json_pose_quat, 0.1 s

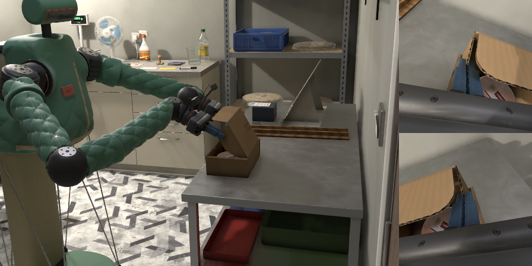R 818 -115 153, 90 -5 -43, -8 -100 -5, 2. L 816 95 153, 90 7 -43, 10 -99 5, 2. Base. Camera 1244 -1705 666, -29 91 -29, 95 29 -4
{"right": {"position": [0.818, -0.115, 0.153], "rotation": [0.000, -0.843, 0.050, -0.535], "gripper": 0.002}, "left": {"position": [0.816, 0.095, 0.153], "rotation": [0.005, -0.843, -0.056, -0.535], "gripper": 0.002}, "base": [0.000, 0.000, 0.000]}

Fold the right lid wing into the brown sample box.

{"right": {"position": [0.806, -0.115, 0.134], "rotation": [0.004, -0.795, 0.050, -0.604], "gripper": 0.000}, "left": {"position": [0.804, 0.095, 0.135], "rotation": [0.002, -0.793, -0.055, -0.606], "gripper": 0.000}}
